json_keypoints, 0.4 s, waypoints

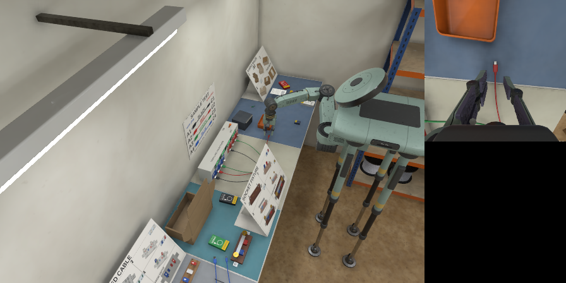R 609 -145 55, 0 0 -100, -99 -10 0, 33. Base. Camera 232 1380 1517, 34 -63 -70, -91 -41 -8
{"arm": {"points": [609.5, -145.3, 175.0, 635.9, -142.5, 55.0, 583.0, -147.8, 55.0]}, "base": [0.0, 0.0, 0.000]}

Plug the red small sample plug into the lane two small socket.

{"arm": {"points": [608.8, -145.9, 137.5, 635.3, -143.0, 17.5, 582.5, -148.8, 17.5]}}
